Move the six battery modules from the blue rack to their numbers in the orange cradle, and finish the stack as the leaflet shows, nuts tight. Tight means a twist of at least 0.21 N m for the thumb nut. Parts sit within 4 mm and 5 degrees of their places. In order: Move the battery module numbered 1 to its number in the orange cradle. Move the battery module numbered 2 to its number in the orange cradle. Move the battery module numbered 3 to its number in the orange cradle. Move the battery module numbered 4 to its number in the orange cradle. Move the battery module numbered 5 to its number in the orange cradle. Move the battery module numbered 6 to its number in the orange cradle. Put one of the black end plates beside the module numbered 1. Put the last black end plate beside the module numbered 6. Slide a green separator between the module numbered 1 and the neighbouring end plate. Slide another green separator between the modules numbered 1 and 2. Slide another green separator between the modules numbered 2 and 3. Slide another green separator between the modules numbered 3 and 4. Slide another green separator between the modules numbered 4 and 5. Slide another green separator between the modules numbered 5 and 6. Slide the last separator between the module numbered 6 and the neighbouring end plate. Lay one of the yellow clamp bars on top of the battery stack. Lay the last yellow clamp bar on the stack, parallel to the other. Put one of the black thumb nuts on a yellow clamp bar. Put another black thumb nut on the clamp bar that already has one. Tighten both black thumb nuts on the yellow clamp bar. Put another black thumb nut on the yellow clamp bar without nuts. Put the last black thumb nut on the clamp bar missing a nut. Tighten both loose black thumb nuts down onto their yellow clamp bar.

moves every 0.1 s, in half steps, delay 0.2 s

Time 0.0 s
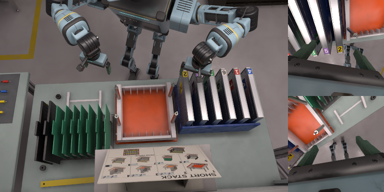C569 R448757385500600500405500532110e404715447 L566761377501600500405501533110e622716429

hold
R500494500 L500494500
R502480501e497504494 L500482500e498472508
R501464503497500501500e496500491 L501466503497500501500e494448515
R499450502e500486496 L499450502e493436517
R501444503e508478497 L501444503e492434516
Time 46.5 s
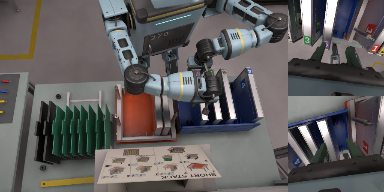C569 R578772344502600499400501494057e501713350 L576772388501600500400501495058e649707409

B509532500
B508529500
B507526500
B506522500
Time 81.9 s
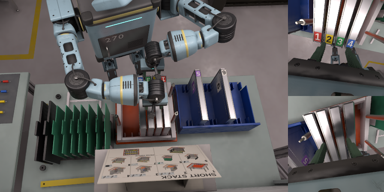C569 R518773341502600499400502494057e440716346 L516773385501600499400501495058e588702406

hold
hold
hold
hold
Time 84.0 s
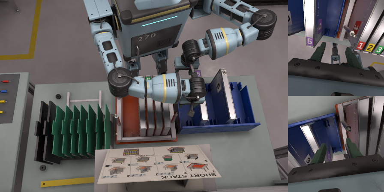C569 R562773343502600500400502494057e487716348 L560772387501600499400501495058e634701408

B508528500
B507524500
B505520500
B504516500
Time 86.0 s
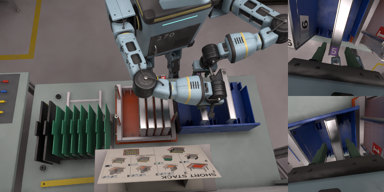C569 R583786344502600500400502494053e505723349 L581786388501600500400501495054e651709407

R502528501 L500528500
hold
L500500500
R497500501500500500460 L500500500500500500460e500494500
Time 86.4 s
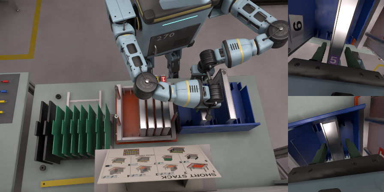C569 R583793344502600499400502494053e506727349 L581793388501600499400501495054e651714406

R497502501500500500460 L500500500500500500460e498494499
R500500500500500500460 L500500500500500500460e500496500
R500500500502500501465 L500500500500500500465
L500498500
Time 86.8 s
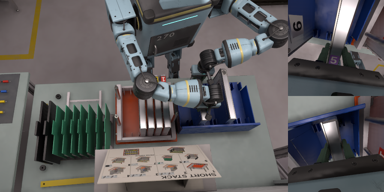C569 R583793344502600499400502494034e506727349 L581793388501600499400501495035e651713406

R498490499500500500500e500488500 L499490502
R498480499e498482499 L499480502
R498462499e498476499 L499462502
R500442500 L499444502
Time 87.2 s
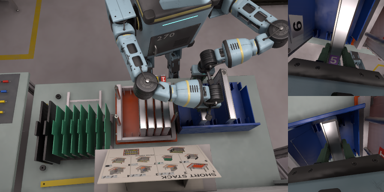C569 R583793344502600500400502495034e506727349 L581793388501600499400501495035e651713406

R501420498 L499426502
R500400500 L499402502
R501386498 L498388499
R499382497e498440504 L498386499
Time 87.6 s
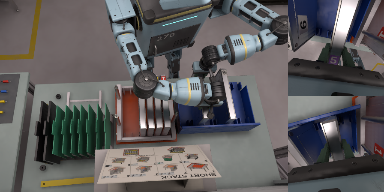C569 R583780344501600501400501495034e505720349 L581779388501600500400501495035e652705408

R500382500e501438507 L497388501e500442522
R500380500e502436510 L499384502e498440526
R500376500e504436514 L499382502e495440527
R500378500e507438517 L499384502e493446526
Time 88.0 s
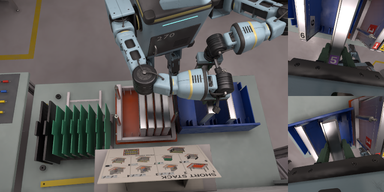C569 R583757344501600501400501495034e505708350 L581756388501600501400501495035e652694413

R500382500e508440520 L499388502e491450525
R498386499e509442521 L497392501e487454525
R490400497e502452517 L491406500e483462516
R483416493e493460512 L482422495e477466506
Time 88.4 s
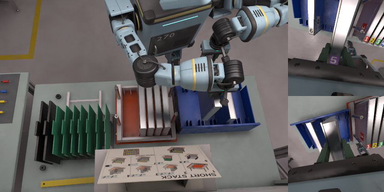C569 R583735344501600501400501495034e507697354 L581734388501600500400501495035e651683418

R470438484e478466507 L469442486e468470492
R458452476e462462503 L458456478e457478482
R446466469e452470497 L447472472e450482476
R442480469e448488491 L443484470e448486470
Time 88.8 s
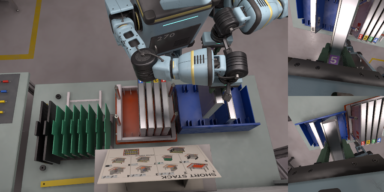C569 R577723341501600500400501495034e504690355 L575722385501600500400501495035e644677416

R450486474e455496490 L450490476e454492476
R465488481e467498494 L464492483e465494481
R483486493e480496499 L483490493e480496494
R496486500e495496502 Le494496499
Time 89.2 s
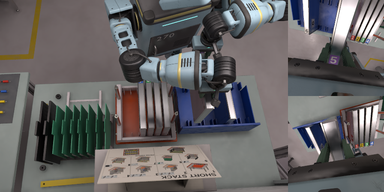C569 R567723335501600500400501495034e494689353 L565722379500600500400500495035e635676410

Re501498503
hold
hold
hold
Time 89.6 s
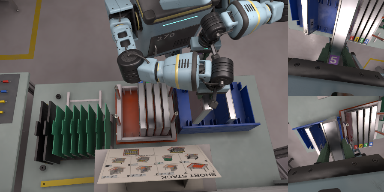C569 R566722335501600500400501495034e494689352 L565721379501600500400501495035e634676410

L498490504 B499498500
B498494500
B497489500
B495484500
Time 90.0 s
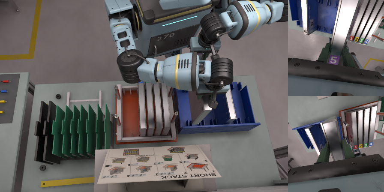C569 R566723335501600500400501495034e493690352 L564722379500600500400500495035e633676410

B494480500
R494486503 B493476500
B492473500
B490470501
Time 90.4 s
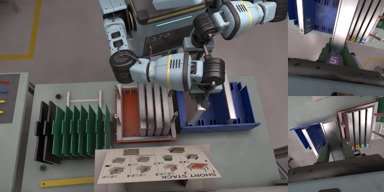C569 R557722334501600499400501495034e484689352 L555722379501600500400501495035e624676409

B489468501
B489465500
B489463500
B489463500
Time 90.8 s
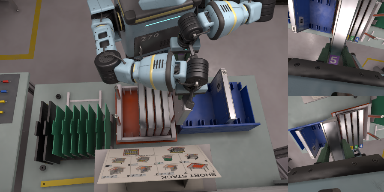C569 R543722334501600499400501495034e470689352 L541722379501600499400501495035e610676409

B488463500
B488462500
B488462501
B489464501
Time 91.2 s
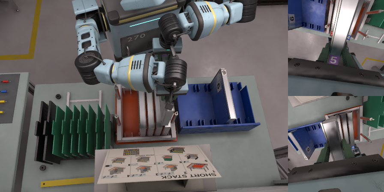C569 R525722334501600499400501495034e453689351 L524722378500600500400500495035e593676409

B489466500
B490468500
B491470500
B492473500
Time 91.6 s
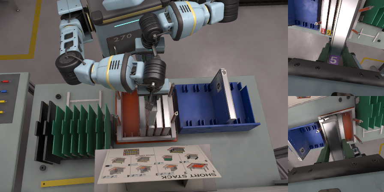C569 R509722333501600499400501495034e437689351 L507722377501600500400501495035e577676408

B493477500
B494481500
B495485500
B497489500
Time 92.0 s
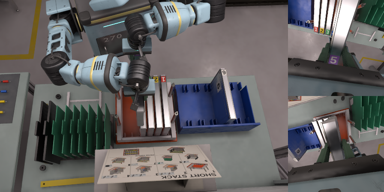C569 R498722333501600499400501495034e426689350 L496722377501600500400501495035e566676408

B498493500
hold
hold
hold
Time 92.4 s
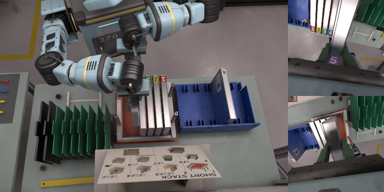C569 R495722333501600499400501495034e423689350 L493722377501600500400501495035e563676408

hold
hold
hold
hold
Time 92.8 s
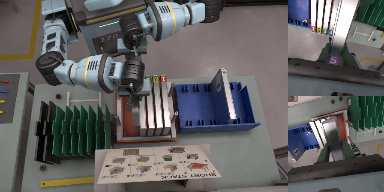C569 R496722333502600499400501495034e423689350 L494722377501600500400501495035e563676408

hold
R495504504500500500500 L496502503
R489520503 L490518502
R487534502 L488530501
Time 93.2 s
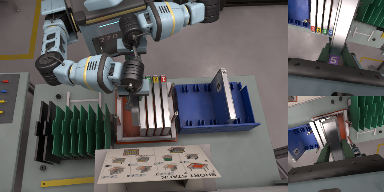C569 R495723333502600499400502495034e422690350 L493723377501600499400501495035e563676408

R488536501 L489534499
R494548503 L495548502
R495562504 L498562504
R497578505e489540487 L500574504e503532481
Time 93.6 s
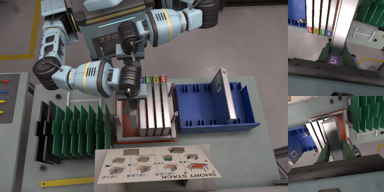C569 R493734332502600499400502495034e418696347 L491734376501600499400501495035e563681404

R498584504e490540488 L499580502e501534480
R498582504e494540490 L499580502e500536482
R498576504e497538492 L499574502e498534483
R500564504e498532495 L500562504e496528486
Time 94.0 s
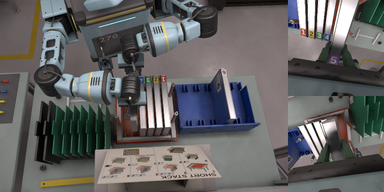C569 R493755332502600499400502495034e416706344 L491754376501600499400501495035e564690400

R499552506e500528496 L500550504e497524489
R500534504e501518498 L500532504e497516492
R498520504e502510501 L501520503e496510495
R498506504e502504501 L500506504e496504498
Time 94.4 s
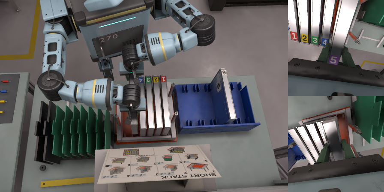C569 R493769332502600499400502495034e416713343 L491768376501600500400501495035e563696396

Re500496500 Le497496501
hold
hold
R498506504 L499506502
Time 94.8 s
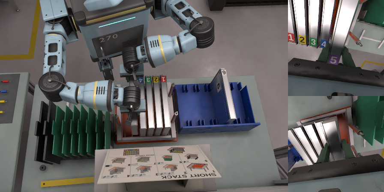C569 R493771332502600500400502495034e416714343 L491770376501600500400501495035e563698396

R496526503499498497500 L496526503499500497500e489512492
R495538504 L495536504e484518487
R495530502499498497500 L495528502499500497500e485514490
R494524503499500497500 L494522503499500497500e485512490
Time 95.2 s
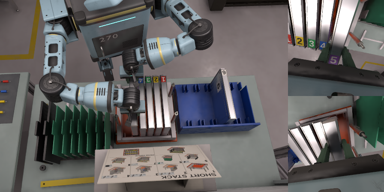C569 R493778332503600499400503495034e415718342 L491777376502600500400502495035e561701394

R494518503500500496500 L494516503500500496500e481508490
R494518503 L494516503e484508492
R496514503 L496512503e488506496
R497514505 L498514504e495508497
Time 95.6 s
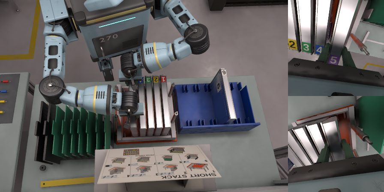C569 R492785332506600500400506495034e413722342 L490784376505600500400505495035e558704392

R499516506 L501512507e497510496
R501512507 L501508507e501510498
R501508507 L502504505501500503500e504506502
R500504504502500501500 L500498504e502502501
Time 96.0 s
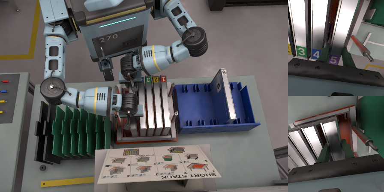C569 R492790332505600499400505495034e413724342 L490789376505600499400504495035e558707391

L500492504e499498502
Le499496502
hold
R498506504502500501510 L498500504502500501510
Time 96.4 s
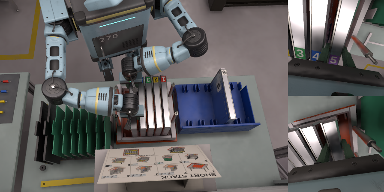C569 R492791332505600499400505495034e414725342 L490791376504600499400504495035e558708391

R498506504502500501504 L498500504502500501504
R498502504 L501498503
R499486502 L502486501
R500466500 L500470500
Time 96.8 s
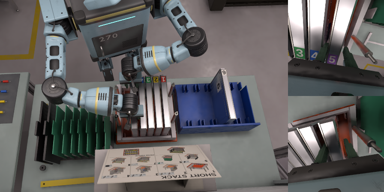C569 R492792333505600499400505495039e414725342 L490791376503600500400503495039e558708391

R498452499e496470500 L499458502e501468507
R497446501e496464500 L501452503
R504440502 L505442503
R512438504500498500519 L512440507498502499519
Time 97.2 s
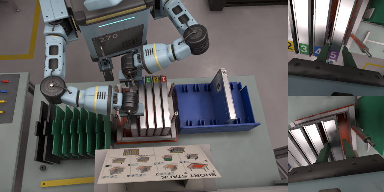C569 R492783333505600499400505495038e413720342 L490783376503600500400503495039e559703393

R527450512 L527452512500500500500
R543466521499500502500 L542468520
R559484529500500504500 L558486528501500503500
R566492533 L566496533498500504500
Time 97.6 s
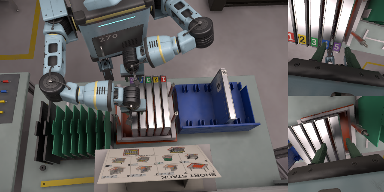C569 R497774335504600500400504494057e419716343 L495773379503600500400503495058e566698397

R561500530499500502500 L561500530e560496545
R545500522499500502500 L542498522499500502500
R521498511 L520498513
hold
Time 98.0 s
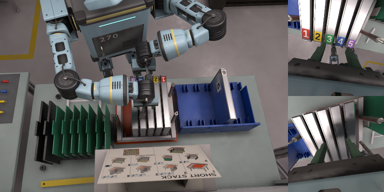C569 R510773341502600500400502494057e432716346 L508773385501600499400501495058e578698406

hold
hold
hold
hold
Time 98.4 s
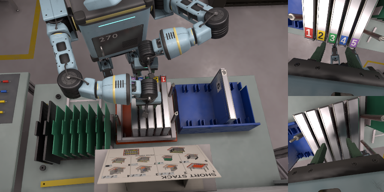C569 R510773342502600500400502494057e433716346 L508773386501600499400501495058e579698407

L501498498
hold
hold
L500498500
hold
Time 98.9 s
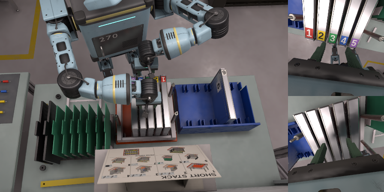C569 R510773342502600500400502494057e433716346 L508772386501600499400501495058e579698407

hold
B500501500
B501503500
B502506500
B503509500
B504513500
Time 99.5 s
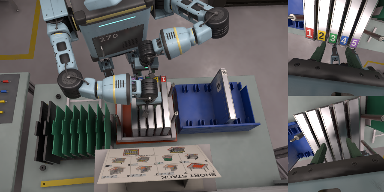C569 R511773342502600500400502494057e434716346 L509772386501600499400501495058e580698407

B505516500
B506519500
B507521500
B507524500
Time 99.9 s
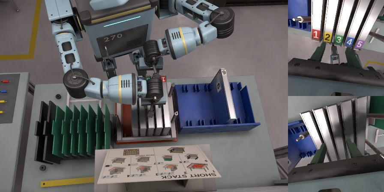C569 R518773342502600500400502494057e441716346 L516772386501600499400501495058e587698407

B508526500
B509528500
B510531500
B510533499
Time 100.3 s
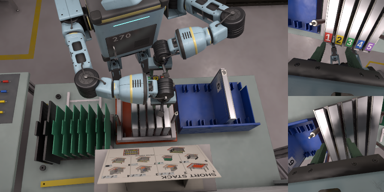C569 R530773342502600500400502494057e452716347 L528772386501600499400501495058e599698408

B511535499
B511536500
B512537500
R500500500 B512539500
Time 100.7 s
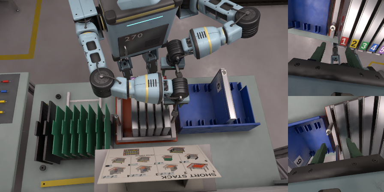C569 R545773343502600500400502494057e468716347 L544772387501600499400501495058e614698408

B512539500
B512540500
B513540500
B513539500
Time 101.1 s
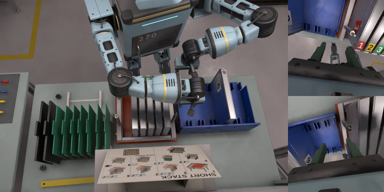C569 R563773343502600500400502494057e486716348 L561772387501600499400501495058e632698409

B513539500
B512539500
B512539500
B511537499
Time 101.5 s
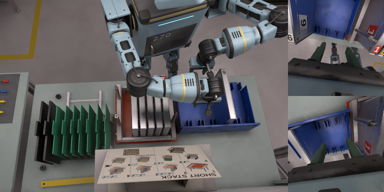C569 R581773344502600500400502494057e503716348 L579772387501600499400501495058e650698409

B511535499
B511534500
B510533500
B509531500
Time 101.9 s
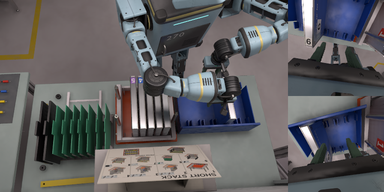C569 R597773344502600500400502494057e519716349 L595772388501600499400501495058e666698409

B509528500
B508525500
B507523500
B507520500
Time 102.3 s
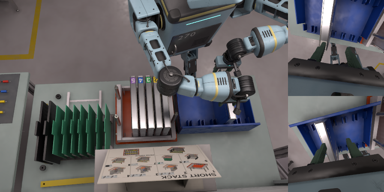C569 R610773345502600500400502494057e532716349 L608772389501600499400501495058e679697410

B506517500
B504514500
B503511500
B503508500
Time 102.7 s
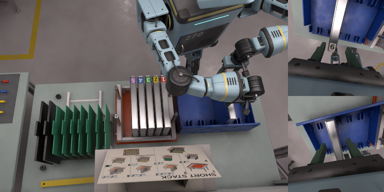C569 R618773345502600500400502495057e540716349 L616772389501600499400501495058e687698410

B502505500
hold
hold
hold
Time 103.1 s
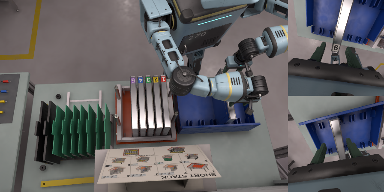C569 R621773345502600500400502495057e543716350 L619772389501600499400501495058e689698410

hold
hold
R500504500500500500496 L500504500500500500496
R496516503 L496516503
